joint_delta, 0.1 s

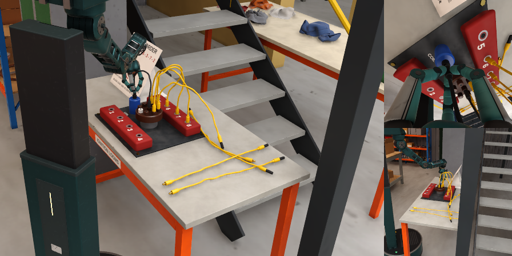R joints -11 42 56 27 -91 105, 584 118 989, -2 -22 -97, -2 -97 22, 9, tips 0 -12 151, 11 7 151, -12 7 151. Torso joints 827. Base. Camera -1161 -924 1952, 80 34 -50, 42 -91 6

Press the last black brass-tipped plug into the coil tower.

R500501488501508495509t500524485i468484474m529487480 B500500500
